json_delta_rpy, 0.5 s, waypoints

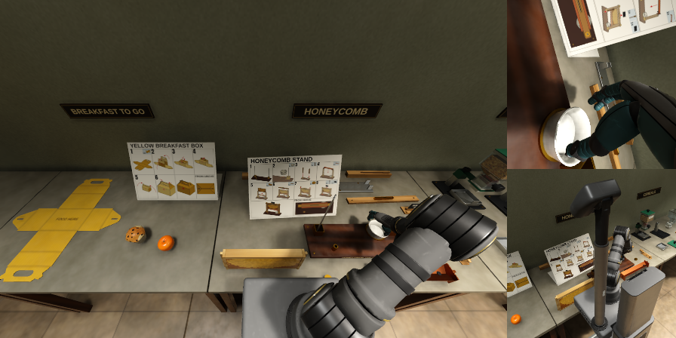R 384 -364 84, 12 -31 -94, 93 37 0, 63, tips 13 3 105, 20 79 105, 5 79 105. Base. Head 0 45. Camera 21 158 785, 71 0 -71, 0 -100 0

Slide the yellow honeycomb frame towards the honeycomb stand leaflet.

{"arm": {"position": {"x": -19.3, "y": 71.4, "z": 43.4}, "rotation": {"roll": -0.6, "pitch": 3.3, "yaw": 21.9}, "grip": 0.53, "thumb": {"thumb_x": 1.0, "thumb_y": 14.3, "thumb_z": -1.1}, "index": {"index_x": 0.0, "index_y": -10.0, "index_z": -0.1}, "middle": {"middle_x": 0.0, "middle_y": -10.0, "middle_z": 0.0}}, "base": {"forward": -0.1, "left": 0.0, "turn_left": 0.0}, "head": {"pan": -0.1, "tilt": 0.0}}
